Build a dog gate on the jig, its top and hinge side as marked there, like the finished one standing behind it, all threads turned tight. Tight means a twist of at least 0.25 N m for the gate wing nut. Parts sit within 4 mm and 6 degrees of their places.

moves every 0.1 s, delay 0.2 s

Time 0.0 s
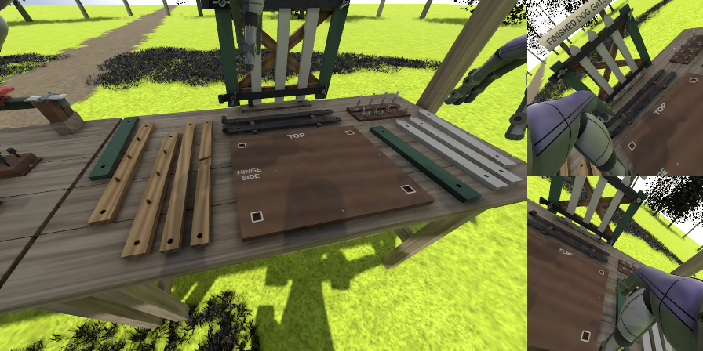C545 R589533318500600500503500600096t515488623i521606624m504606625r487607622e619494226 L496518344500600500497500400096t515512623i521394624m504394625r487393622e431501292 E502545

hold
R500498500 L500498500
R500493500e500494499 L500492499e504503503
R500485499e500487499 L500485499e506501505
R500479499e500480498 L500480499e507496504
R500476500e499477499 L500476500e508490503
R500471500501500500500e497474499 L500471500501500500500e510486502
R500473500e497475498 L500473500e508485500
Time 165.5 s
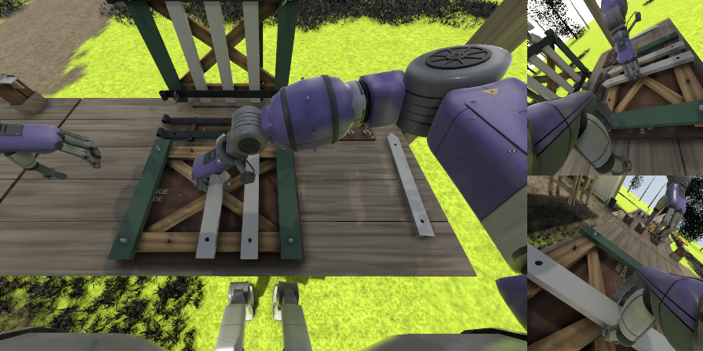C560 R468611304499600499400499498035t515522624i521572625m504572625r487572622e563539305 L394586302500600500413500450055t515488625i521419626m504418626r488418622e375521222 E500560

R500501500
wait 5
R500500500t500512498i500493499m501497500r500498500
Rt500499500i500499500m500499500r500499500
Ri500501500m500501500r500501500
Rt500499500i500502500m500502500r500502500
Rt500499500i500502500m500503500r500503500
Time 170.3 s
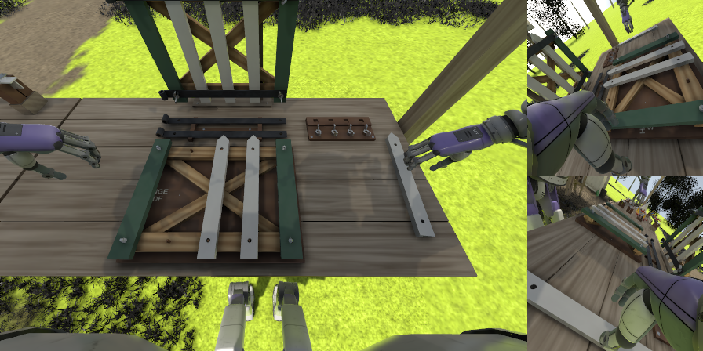C560 R617611319499600500400499509051t515514625i521580626m504580625r487580622e622534258 L394585302500600500413500450055t515488625i521419626m504418626r488418622e375521222 E500560

R499515500
R499507500
hold
hold
hold
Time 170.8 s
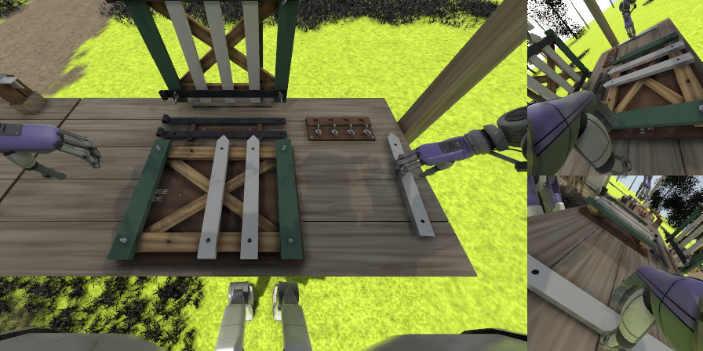C560 R617618319500600500400500509051t515514625i521580626m504580625r487580622e620538260 L394585302500600500413500450055t515488625i521419626m504418626r488418622e375521222 E500560

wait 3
R500507500
R499514499
R499515499
R500512500
hold
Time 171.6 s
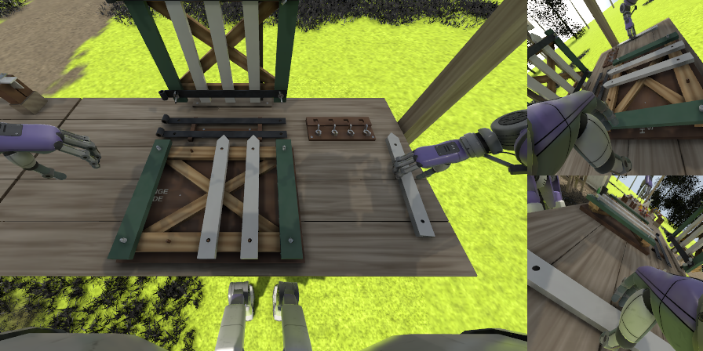C560 R617623319500600500400500509051t515514625i521580626m504580625r487580622e619540261 L394586302500600500413500450055t515488625i521419626m504418626r488418622e375521222 E500560

R500503500
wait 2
Rt500503500i500497500m500497500r500497500
Rt500509500i500491500m500491500r500491500
Rt501505500i500497500m500499500r500494500
Rt501518497i500490498m500495499r500494500
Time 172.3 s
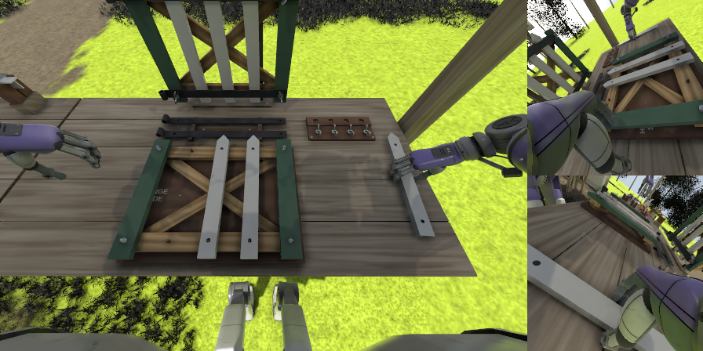C560 R617624319500600500400500509044t515517625i521576626m504576625r487577622e619541262 L394586302500600500413500450055t515488625i521419626m504418626r488418622e375521222 E500560

Rt503528492i500484496m500492498r500495500
Rt503530490i499482495m501490497r500495499
Rt502529490i499482495m501491497r501493498
hold
Rm500491498
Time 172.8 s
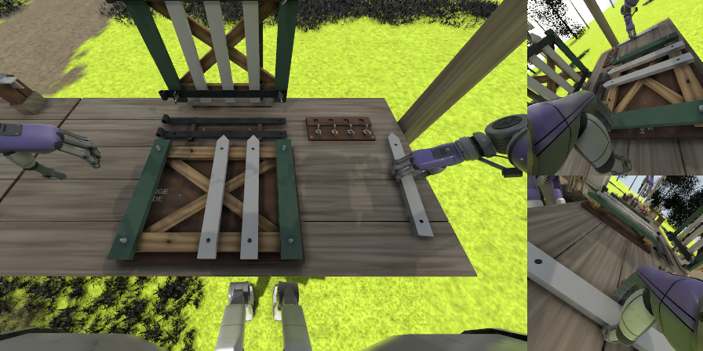C560 R617624319500600500400500509034t516524624i521573625m504573625r487573622e619541262 L394585302500600500413500450055t515488625i521419626m504418626r488418622e375521222 E500560

Rr500495499
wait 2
R500498500t501528491i500483496m500492498
R500487500t500527492
R500474500t500526492e507483492
R499457500t500525492i500484496m501493498
